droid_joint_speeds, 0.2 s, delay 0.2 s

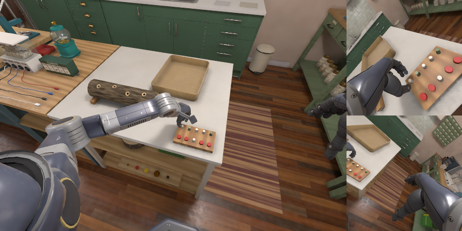R joints 71 90 -52 122 81 -98 46, 404 -258 363, 0 0 -100, 100 0 0, 96, tips 15 -12 123, 21 106 124, 4 106 125, -13 107 122, -28 104 102. L joints 39 59 -90 86 38 -57 37, 565 104 72, 0 1 -100, -95 30 0, 28, tips 15 -25 124, 23 -69 125, 7 -68 125, -10 -40 66, -22 -40 59. Torso joints 633. Camera 108 20 670, 62 18 -77, 27 -96 0

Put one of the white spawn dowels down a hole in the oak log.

[0.00, 0.00, 0.01, 0.00, 0.01, -0.01, 0.00, 0.00, 0.000, 0.000, 0.000, 0.000, 0.000, 0.000, 0.000, 0.000, 0.000, 0.000, 0.000, 0.000, 0.000, 0.000, 0.000, 0.00, 0.00, 0.00, 0.01, 0.00, -0.01, 0.00, 0.70, 0.000, 0.000, 0.000, 0.000, 0.000, 0.000, 0.000, 0.000, 0.000, 0.000, 0.000, 0.000, 0.000, 0.000, 0.000, -0.002]
